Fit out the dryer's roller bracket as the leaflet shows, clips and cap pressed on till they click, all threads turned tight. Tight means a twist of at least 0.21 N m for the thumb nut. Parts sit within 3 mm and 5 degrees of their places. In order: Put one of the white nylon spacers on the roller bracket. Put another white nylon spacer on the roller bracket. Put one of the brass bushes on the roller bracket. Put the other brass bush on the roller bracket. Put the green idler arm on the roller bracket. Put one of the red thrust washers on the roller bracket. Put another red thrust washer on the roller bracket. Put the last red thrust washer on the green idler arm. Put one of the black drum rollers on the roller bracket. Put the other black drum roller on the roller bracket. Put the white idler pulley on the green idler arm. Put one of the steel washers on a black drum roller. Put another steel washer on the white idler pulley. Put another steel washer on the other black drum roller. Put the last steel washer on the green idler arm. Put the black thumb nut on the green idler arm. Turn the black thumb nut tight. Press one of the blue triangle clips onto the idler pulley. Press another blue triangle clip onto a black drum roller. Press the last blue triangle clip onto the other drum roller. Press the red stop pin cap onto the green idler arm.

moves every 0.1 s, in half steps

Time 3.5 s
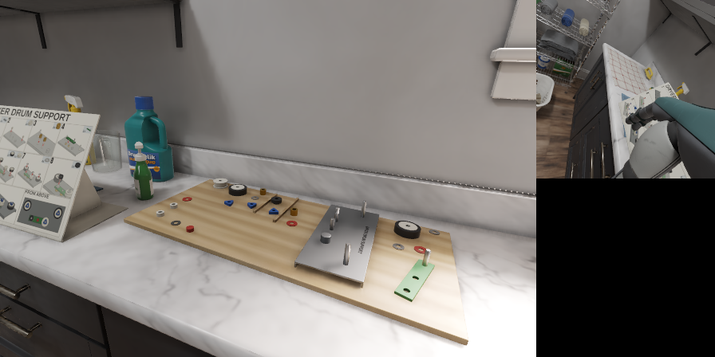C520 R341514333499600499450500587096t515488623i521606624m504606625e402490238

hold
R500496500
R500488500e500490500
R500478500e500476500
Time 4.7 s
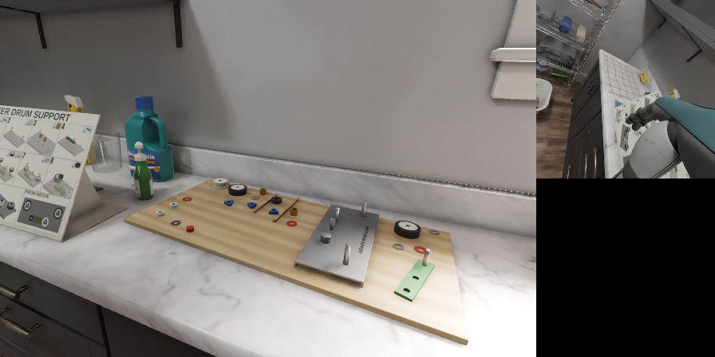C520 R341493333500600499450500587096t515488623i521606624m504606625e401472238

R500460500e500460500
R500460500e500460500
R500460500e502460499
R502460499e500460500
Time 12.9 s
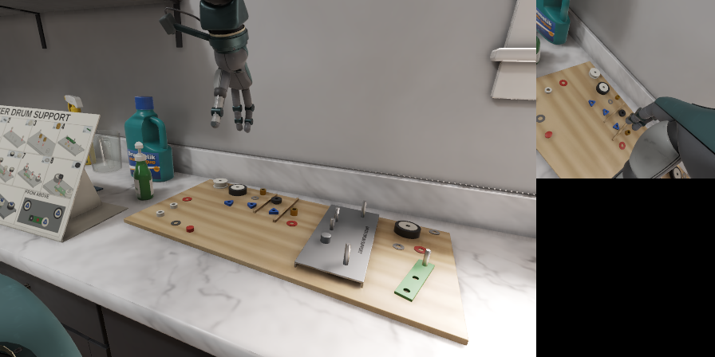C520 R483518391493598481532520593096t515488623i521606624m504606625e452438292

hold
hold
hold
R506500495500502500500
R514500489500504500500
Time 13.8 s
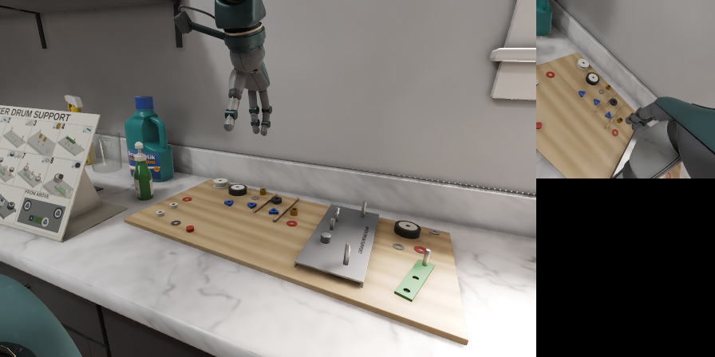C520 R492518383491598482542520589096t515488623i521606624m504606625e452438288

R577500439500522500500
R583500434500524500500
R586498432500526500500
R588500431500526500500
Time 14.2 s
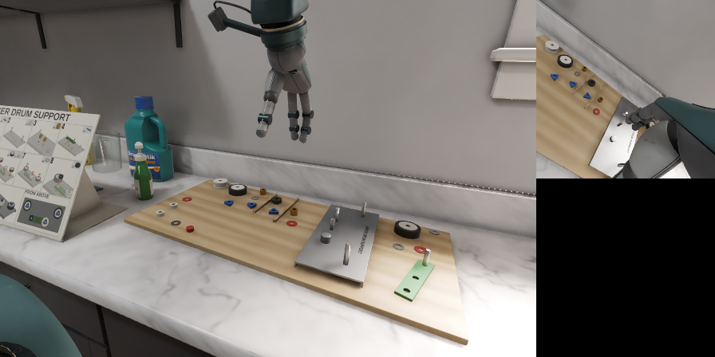C520 R509518370488598484558520579096t515488623i521606624m504606625e452437284

R588500431500526500500
R586500432500526500500
R588500431499526498500
R587500429499526498500
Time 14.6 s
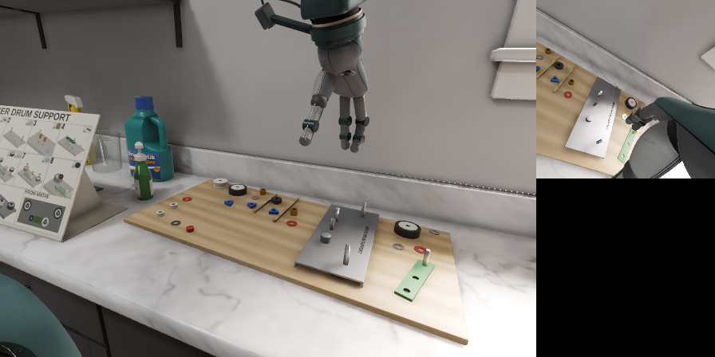C520 R526518356485598487572520566096t515488623i521606624m504606625e453437283

R582500433500524500500
R576500438500522500500
R565500446499518498500
R551500458499514498500
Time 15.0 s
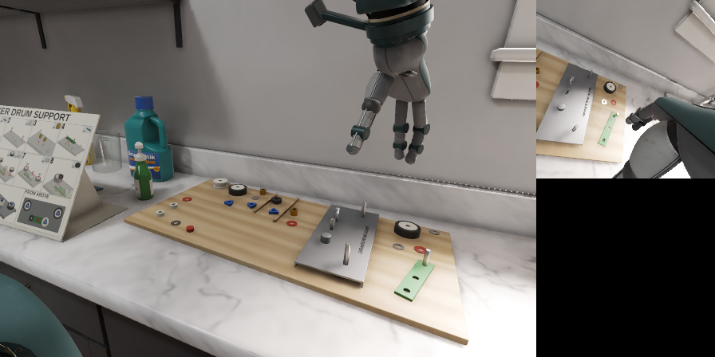C520 R539518346483598489581520555096t515488623i521606624m504606625e456438284

R535500470500510500500
R522500480
R511500489499502498500
hold
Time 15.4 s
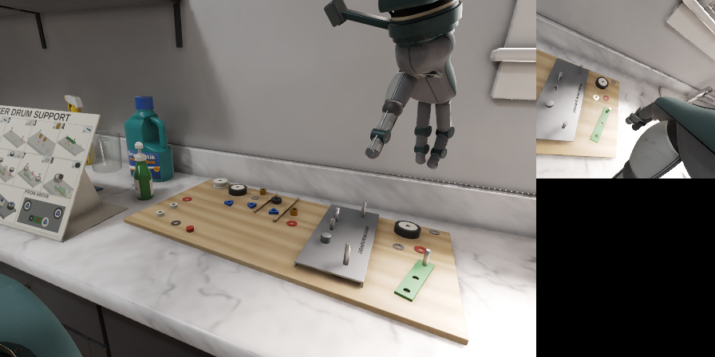C520 R544518341483598490584520551096t515488623i521606624m504606625e458438284

hold
R502500499500500500500
R500498500
R500488500
R498478501502500499500
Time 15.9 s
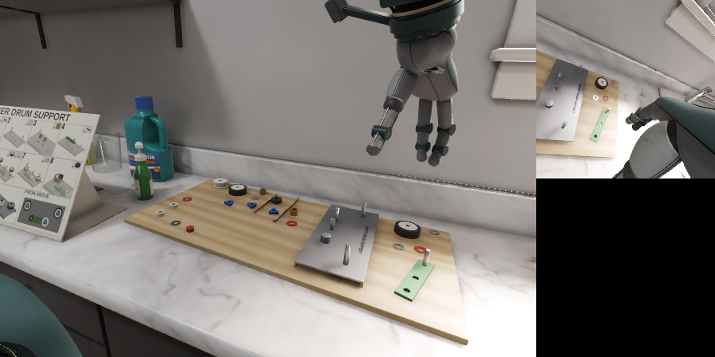C520 R544517341483598490584520551096t515488623i521606624m504606625e458438284

R494478505503498495500
R488482507505496491500
R485488510509496485500
R481496512510496484500
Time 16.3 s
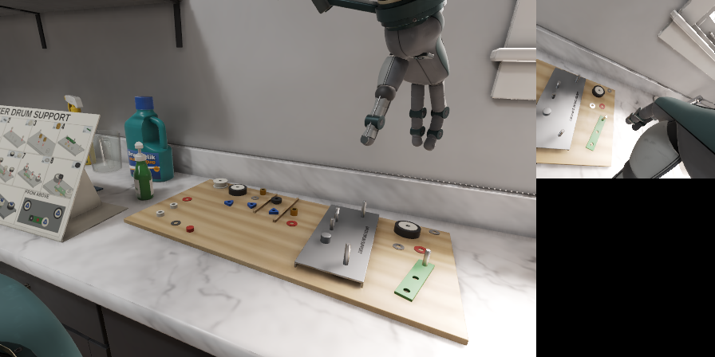C520 R542513343492600495584510554096t515488623i521606624m504606625e453437281

R481500512510496484500
R485502510509496488500
R491506507505498493500
R495512504502498496500
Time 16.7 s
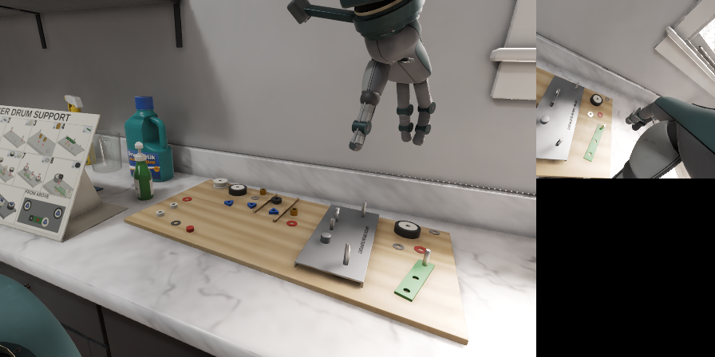C520 R540514345499600500583501556096t515488623i521606624m504606625e448437278

hold
R498502501502500499500
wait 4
Ri501500500m501500500
Ri502500500m502500500
Ri502500500
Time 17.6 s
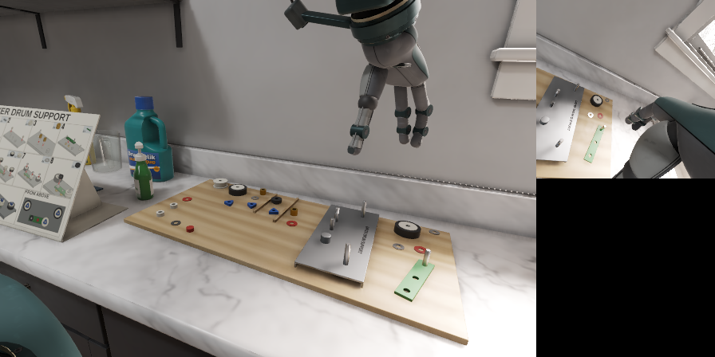C520 R539515345500600500583500556096t515488623i522605624m505606625e448437278

hold
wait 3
R500490500t500505501i500493501m500494500
R497480502500498500500t500511501i500485501m500488500
R486470511500496500500t500514501i501486501m500488500
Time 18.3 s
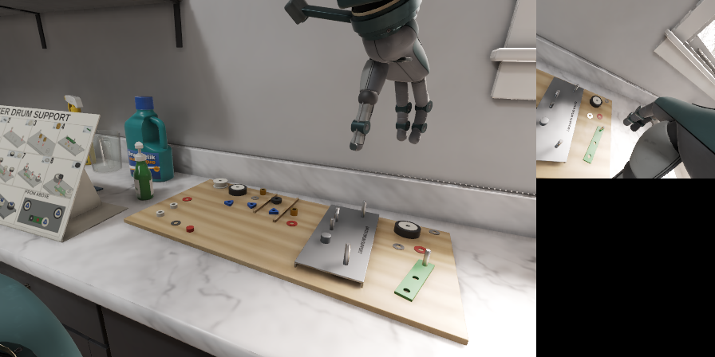C520 R539513346500600500582500557090t515494624i523597626m506600625e447437278

R476466521500492500500t500513500i501489500m500488500
R464476531500488500500t500512500i500489500m500488500
R452490543500484500500t500512500i500490500m501488500
R436498555500480500500t500512500i500489500m501488500
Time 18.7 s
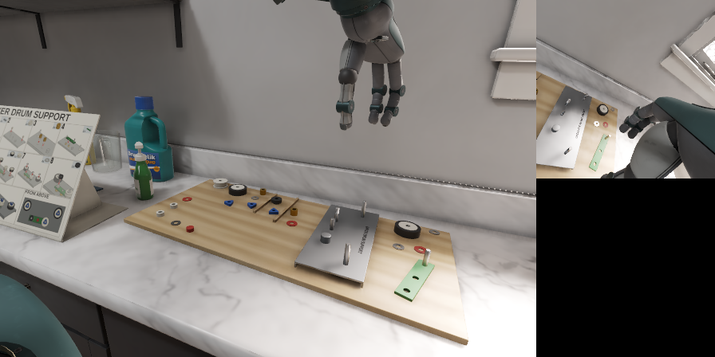C520 R533508350501600500578500562061t515508624i524583626m506586625e445437276

R424500565500476500500t500511500i500488500m500488500
R416500571500472500500t500509500i500494500m500489500
R411500575500472503500t500502500i500495500m500495500
R410500576500472503500t500503500m500497500
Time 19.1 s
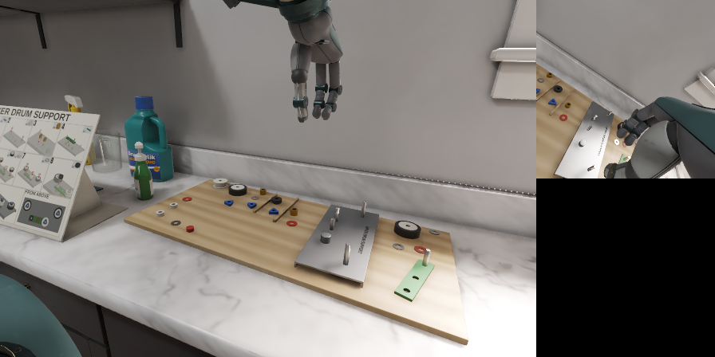C520 R516508366500600500563500577035t515521625i524572626m507571625e445437275

R411500578501472502500i500497499
R410500576503472500500t501510498i499494498m500494498
R408500577501472502500t500502500i500501500m500499500
R408500577501472502500m500501500
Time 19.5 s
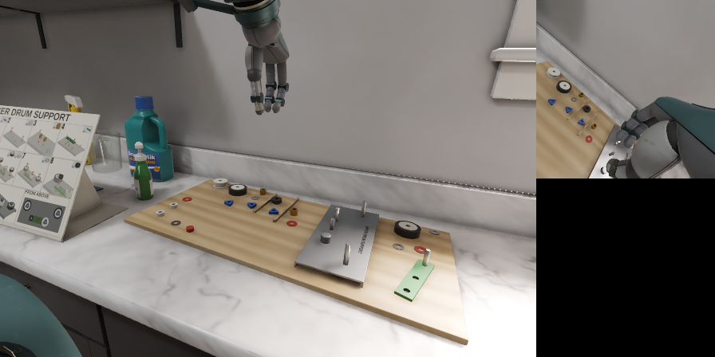C520 R497508381500600499546500589025t516527624i523567625m507567624e447437277

R408502577501474502500i500503501
R407504576501474502500
R409506575501476502500
R410512576501476502500
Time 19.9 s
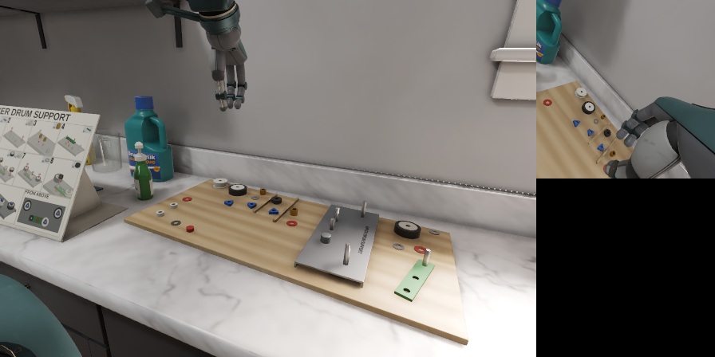C520 R479509397500600499528501596031t515524625i523570626m507570625e450437286

R409520575501478502500
R412530572501480502500
R415538570501480502500
R418548567503482500500
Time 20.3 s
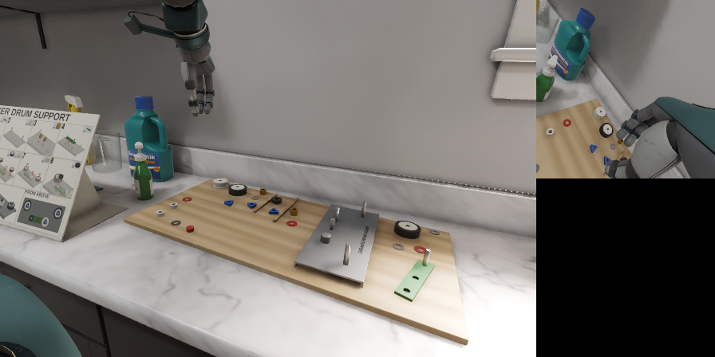C520 R462515412500600499513501599031t515524625i523570626m507570625e450440299

R421560562503484500500
R429572556501486502500
R437580549501488502500
R448590544501490502500
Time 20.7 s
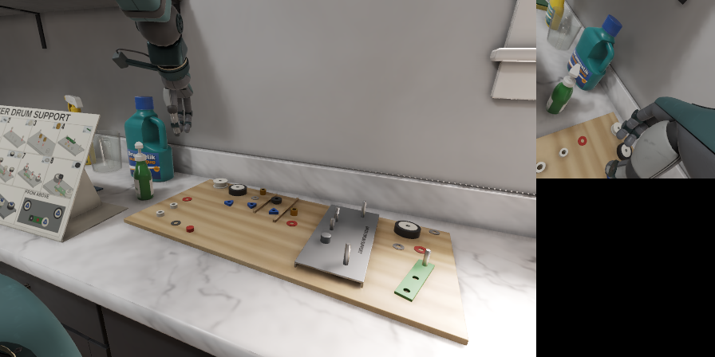C520 R447529424500600499502501600031t515524625i523570626m507570625e448445313

R456598535501492502500
R464604528501494502500
R473606521501496502500
R481606515
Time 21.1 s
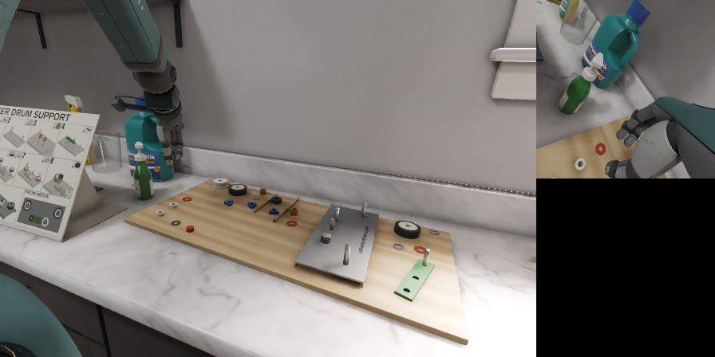C520 R439551431500600499497501600031t515524625i523570626m507570625e446452327

R487602510500498500500
R494590505502498499500
R497572502
R499550498
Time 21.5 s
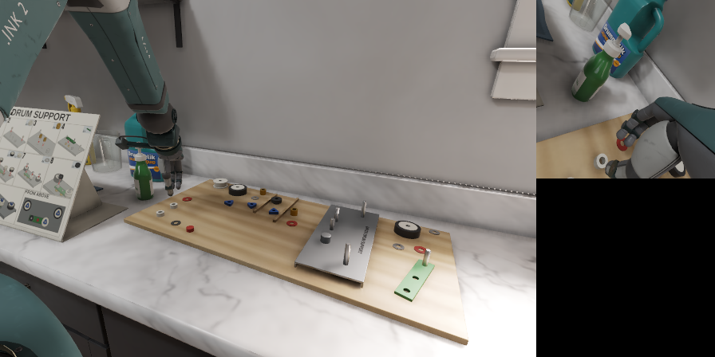C520 R437571432500600500496500600031t515524625i523570626m507570625e445461337

R499530498
R502512499
R502504499
hold
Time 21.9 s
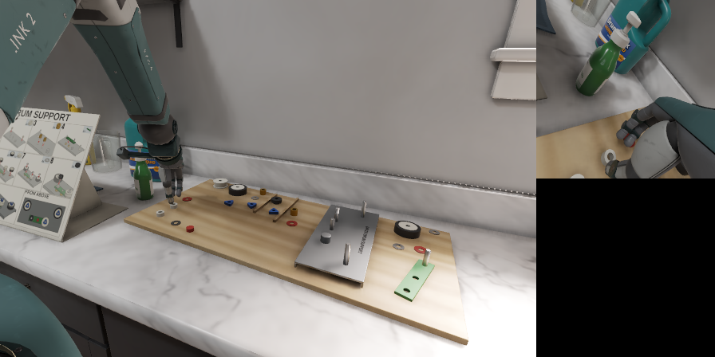C520 R438575432500600500496500600031t515524625i523570626m507570625e445462338

hold
R500510500
R499522498
R499526498
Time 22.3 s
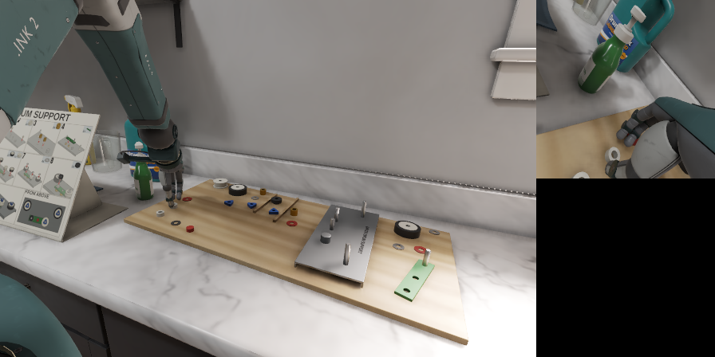C520 R437578432500600500496500600031t515524625i523570626m507570625e445464340

R500520497
R502510499
hold
R500500500
Rt500506500i500495500m500496500
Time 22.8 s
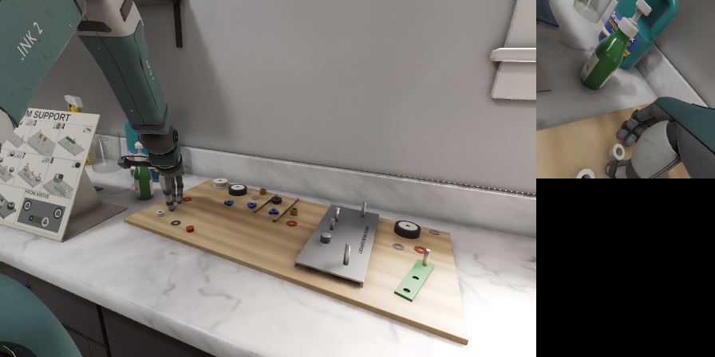C520 R437580432500600500496500600031t515524625i523570626m507570625e445465341

hold
Rt500506500i500494500m500496501
Rt500505500i500494500m500496500
Rt500505500i500494500m500495500
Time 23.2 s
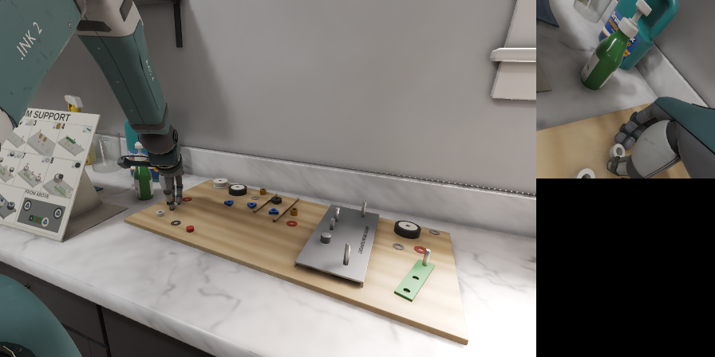C520 R437580432500600500496500600020t515529625i524563626m507565626e445465341

Rt500506500i500494500m500494500
Rt500506500i500494500m500495500
Rt500502499i500499499m500494500
Rt500507498i500497499m500498499
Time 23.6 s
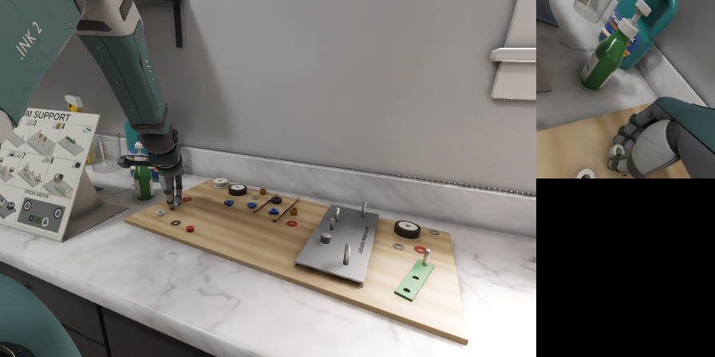C520 R437580432500600500496500600013t515531625i524559626m507559626e445465341

Rt501511497i499496498m500498498
Rt501512497i499495499
Rm499496498
hold
